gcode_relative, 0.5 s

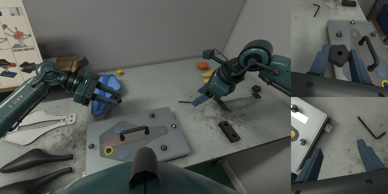R 455 -194 963, 21 34 -92, 85 -53 0, 63. L 443 107 969, -4 -88 -48, -100 4 0, 36. Base. Head 0 47. Camera 109 0 1331, 68 0 -73, 0 -100 0

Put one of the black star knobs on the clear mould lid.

T1 G91 G1 X57.7 Y-122.2 Z-0.9 A1.8 B-1.3 C-24.0 S62.6
T2 G91 G1 X-103.2 Y62.5 Z-30.9 A0.1 B0.1 C2.0 S0.9
